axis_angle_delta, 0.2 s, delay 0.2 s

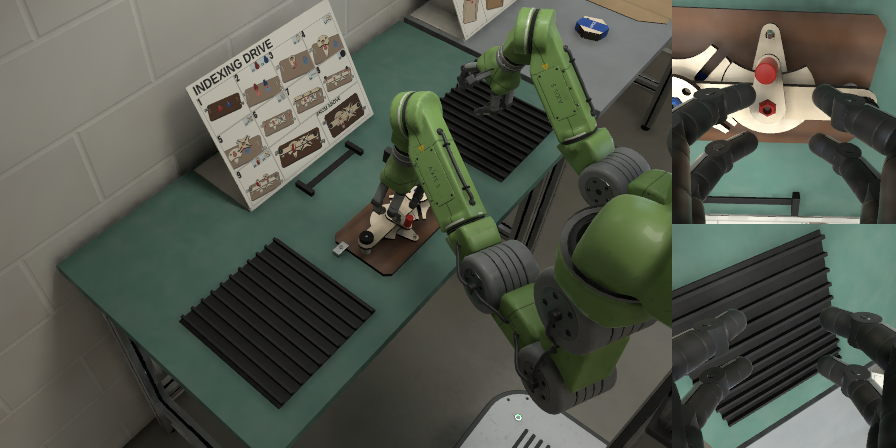R 539 -297 176, 41 -15 -90, 87 -25 43, 46, tips 18 -31 146, 18 31 146, -18 31 146, -18 -31 147. L 512 7 97, 7 0 -100, -1 100 0, 35, tips 19 25 146, 18 -26 146, -18 -26 146, -18 26 146. Base. Camera 27 742 1114, 42 -47 -78, -75 -66 0

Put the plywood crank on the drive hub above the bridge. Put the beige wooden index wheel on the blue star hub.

right position: -0.1 0.1 0.1; rotation: -0.87 -0.49 -0.03 0.1; gripper: 4.6; thumb: 0.0 0.0 0.0; index: 0.0 0.0 0.0; middle: 0.0 0.0 0.0; ring: 0.0 -0.1 0.0
left position: 0.8 9.8 4.1; rotation: -0.12 -0.75 0.65 19.4; thumb: 0.0 0.0 0.0; index: 0.0 0.0 0.0; middle: 0.0 0.0 0.0; ring: 0.0 0.1 0.0
base: 0.0 0.0 0.0
